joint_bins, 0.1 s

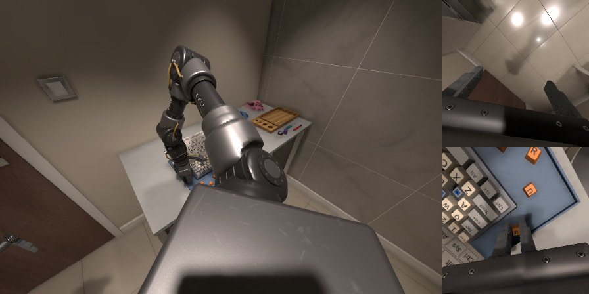R joints -56 134 2 117 -34 2 110, 356 -495 25, -12 -7 -99, -51 86 0, 15. L joints 56 -21 -14 57 0 -115 25, 642 -7 117, 0 0 -100, 0 100 0, 110. Torso joints 691. Head -74 39. Camera 74 -82 617, 22 -74 -63, -96 -28 0

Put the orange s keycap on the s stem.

133 128 127 131 126 129 129 29 128 128 128 129 128 128 128 255 128 128 128
